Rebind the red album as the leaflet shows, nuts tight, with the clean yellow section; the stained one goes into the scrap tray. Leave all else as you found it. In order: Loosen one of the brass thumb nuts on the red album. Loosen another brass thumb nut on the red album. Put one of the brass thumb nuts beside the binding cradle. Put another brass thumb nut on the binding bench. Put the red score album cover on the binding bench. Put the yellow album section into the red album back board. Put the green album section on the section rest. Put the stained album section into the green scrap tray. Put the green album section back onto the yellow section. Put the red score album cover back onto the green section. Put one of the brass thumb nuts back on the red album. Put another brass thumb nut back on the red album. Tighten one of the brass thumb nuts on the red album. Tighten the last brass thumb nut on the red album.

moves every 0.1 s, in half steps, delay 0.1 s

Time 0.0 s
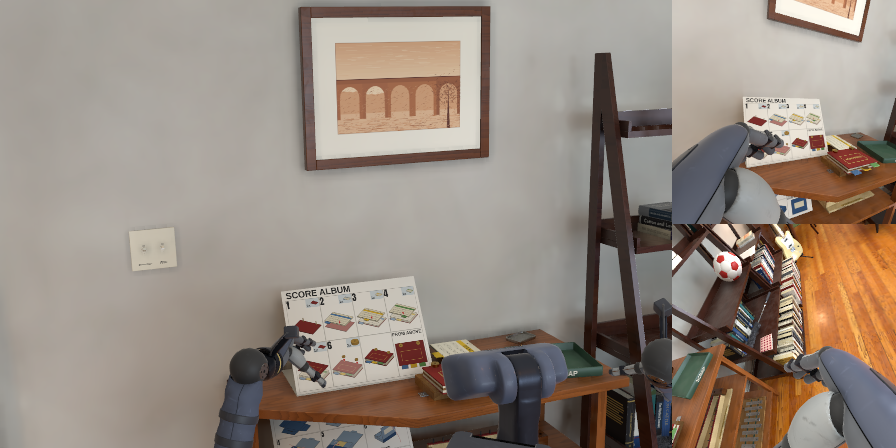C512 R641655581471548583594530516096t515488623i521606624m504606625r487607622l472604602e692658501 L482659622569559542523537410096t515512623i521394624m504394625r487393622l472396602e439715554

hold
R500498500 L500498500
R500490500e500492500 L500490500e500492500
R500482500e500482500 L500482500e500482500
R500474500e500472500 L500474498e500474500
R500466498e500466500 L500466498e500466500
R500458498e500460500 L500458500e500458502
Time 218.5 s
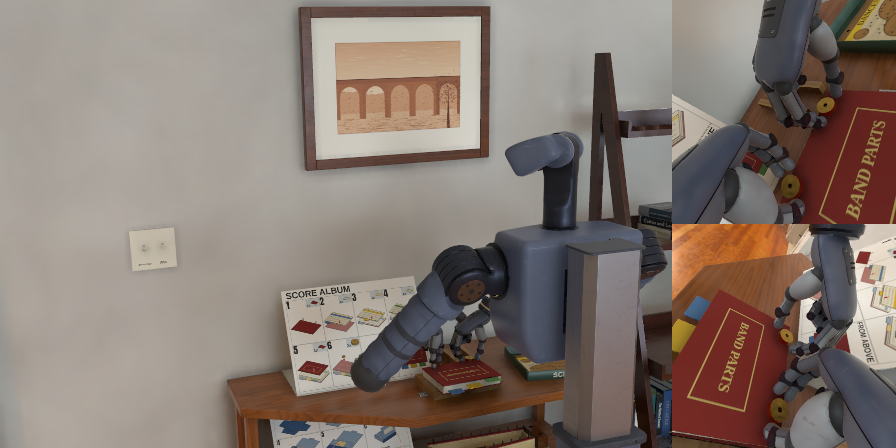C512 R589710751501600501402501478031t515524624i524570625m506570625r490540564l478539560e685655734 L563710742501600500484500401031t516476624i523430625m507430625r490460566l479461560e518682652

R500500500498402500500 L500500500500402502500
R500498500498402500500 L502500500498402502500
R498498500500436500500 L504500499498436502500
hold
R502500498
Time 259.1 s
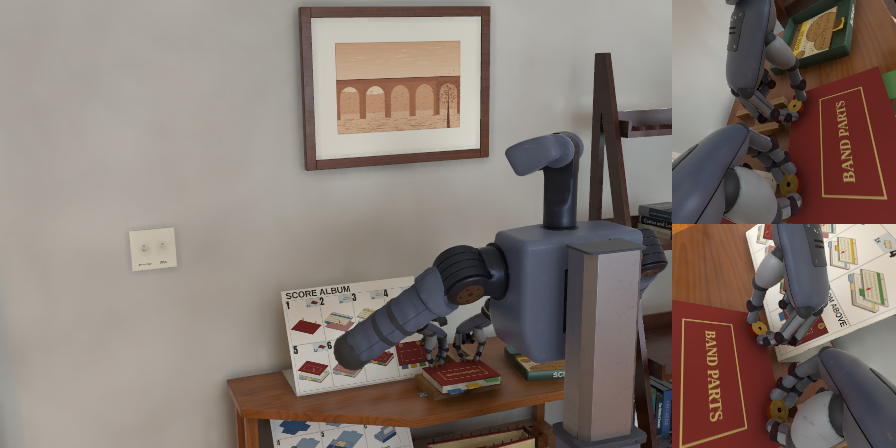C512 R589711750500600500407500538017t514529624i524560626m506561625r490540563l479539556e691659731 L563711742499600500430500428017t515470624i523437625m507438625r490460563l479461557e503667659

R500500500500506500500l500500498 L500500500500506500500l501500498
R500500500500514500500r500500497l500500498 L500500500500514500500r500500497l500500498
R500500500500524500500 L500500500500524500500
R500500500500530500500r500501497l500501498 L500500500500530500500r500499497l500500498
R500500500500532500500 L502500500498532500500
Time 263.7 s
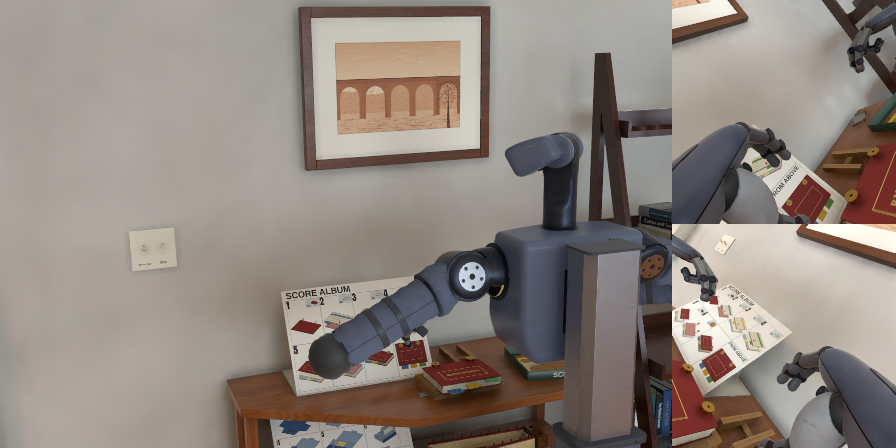C512 R626679748447579532432438540060t515509624i524584625m506584625r490540566l479540560e743642694 L542680721525578557469562428060t515491625i524416625m506415625r490460566l479461560e492647602

R549494503499508496500 L461488465496488503500
R529498503 L474496480496492503500
hold
R500500502 L496502499
hold
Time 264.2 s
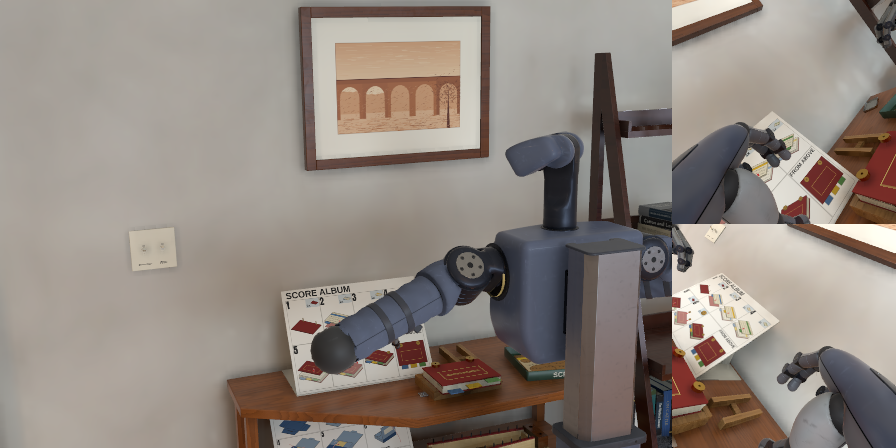C512 R635678748450580533433440544060t515509624i524584625m506584625r490540566l479540560e746637689 L535677715520580557473560425060t515491625i524416625m506415625r490460566l479461560e493642596

hold
hold
hold
hold
hold
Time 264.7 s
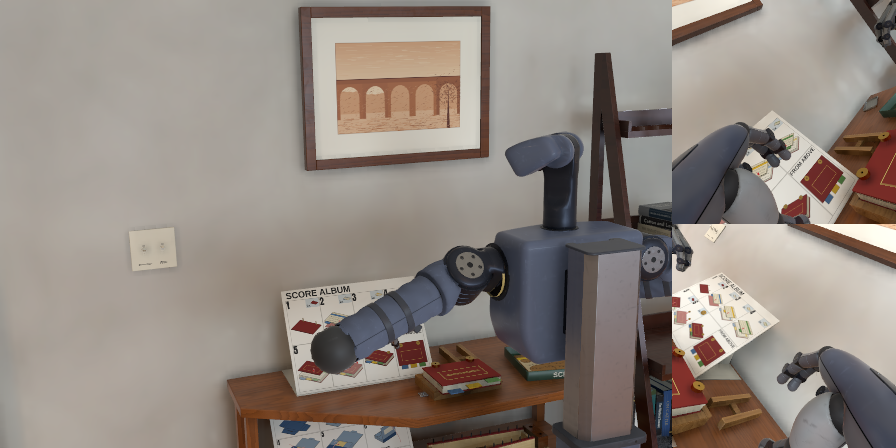C512 R635677748450580533433440544060t515509624i524584625m506584625r490540566l479540560e746637689 L535678715520580557473560425060t515491625i524416625m506415625r490460566l479461560e493641595

hold
hold
hold
hold
hold
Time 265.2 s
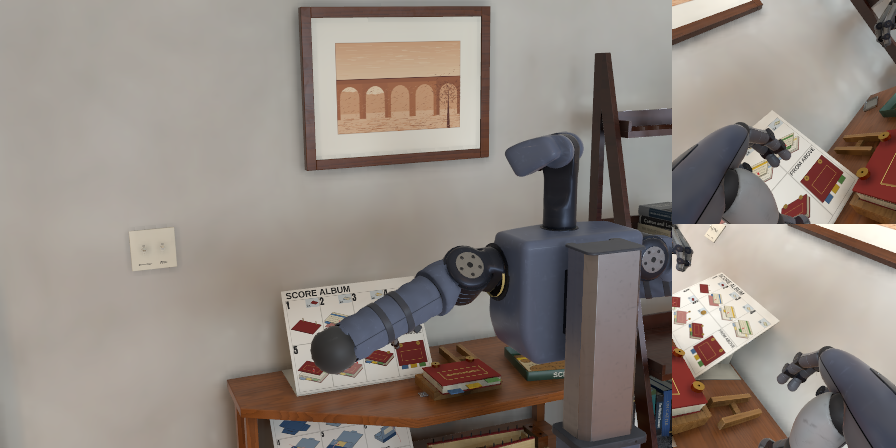C512 R635678748450580533433440544060t515509624i524584625m506584625r490540566l479540560e746637689 L535678715520580557473560425060t515491625i524416625m506415625r490460566l479461560e493641595

done
